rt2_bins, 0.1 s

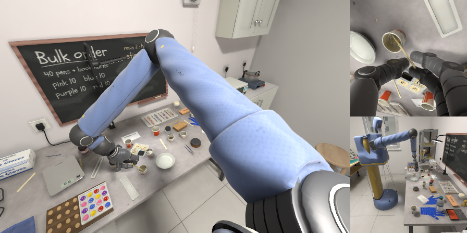R 682 -138 81, 12 -40 -91, 49 82 -30, 0, tips 0 -10 176, 15 12 178, -15 11 177. Base. Head -34 36. Camera 130 -53 773, 67 -46 -59, -57 -82 0

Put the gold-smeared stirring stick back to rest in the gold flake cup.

0 128 128 128 128 128 128 218 128 126 128 128 129 128 128 128 128 128 128 128 128 128
